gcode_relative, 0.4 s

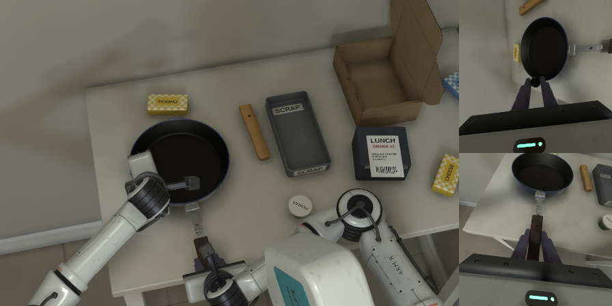R 441 86 42, 64 -2 -77, -3 -100 0, 30. L 632 160 159, 66 -9 -74, -75 -8 -66, 25. Camera -166 231 1481, 51 -16 -85, -29 -96 1

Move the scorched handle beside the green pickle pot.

T1 G91 G1 X13.2 Y-19.6 Z24.6 A0.0 B0.0 C0.0 S0.2
T2 G91 G1 X0.0 Y0.0 Z0.0 A0.0 B0.0 C0.0 S0.0
